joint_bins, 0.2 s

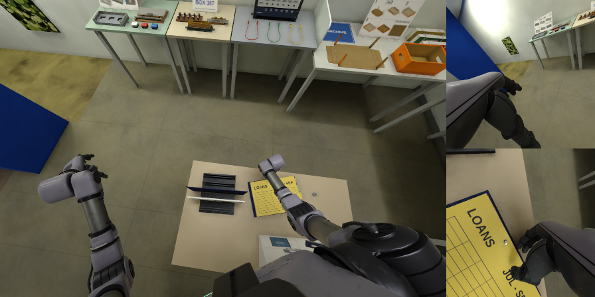R joints 0 9 59 1 -66 -13, 253 -388 827, -68 -22 -69, 70 8 -71, 38, tips 15 24 124, 23 77 127, 5 77 127, -11 40 66, -27 37 59. L joints 15 23 96 10 -68 27, 575 432 1166, 14 -6 -99, -92 -39 -11, 96, tips 15 12 123, 26 -105 124, 5 -106 125, -16 -106 122, -40 -102 103. Torso joints 732. Base. Camera 212 -21 1819, 34 -14 -93, -37 -93 0

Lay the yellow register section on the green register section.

123 129 136 128 130 129 87 128 128 128 127 123 127 128 125 127 128 128 128 128 128 128 128 128 128 128 128 128 255 128 128 128 128 128 128 128 128 128 128 128 128 128 128 128 128 128 128 128
